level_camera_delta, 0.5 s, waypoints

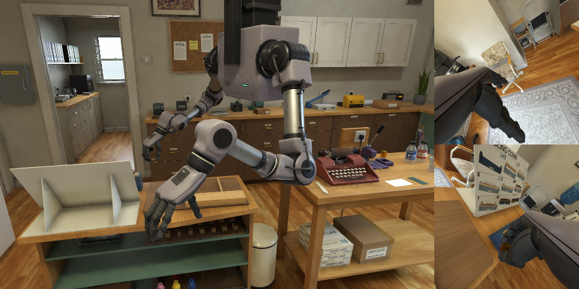R -336 477 1268, 0 100 0, -82 0 -57, 17, tips 14 29 124, 22 59 126, 5 64 125, -12 43 55, -28 40 51. L -99 352 524, 0 100 0, 86 0 50, 96, tips 15 12 123, 26 -105 124, 5 -106 125, -16 -106 122, -40 -102 103. Base. Camera 1478, 0 30 95, 100 1 0

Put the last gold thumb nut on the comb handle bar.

R490502486500457500485t502517495i500493498m500490496r500499501l500499501 L500500500t500500500
